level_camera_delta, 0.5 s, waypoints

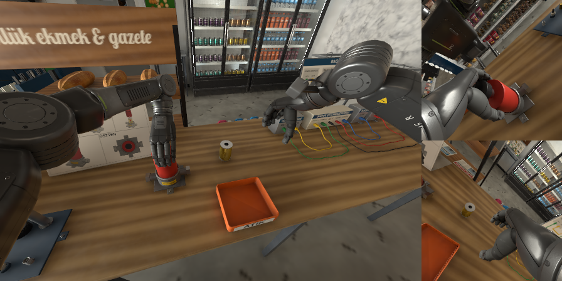R 206 254 354, 0 100 0, -31 0 95, 77, tips 15 1 124, 21 93 125, 4 93 125, -12 94 122, -27 95 107. L -160 355 348, 0 100 -1, -9 1 100, 79, tips 15 1 124, 21 -92 125, 4 -93 125, -12 -94 122, -28 -94 107. Base. Camera 499, 1 64 77, 100 -2 0

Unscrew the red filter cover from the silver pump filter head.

R500500500500500500499i500500500m500500500r500500500l500500501 L499501499501422501475t502471499i499517500m501511499r500511500l500509502 B500500500
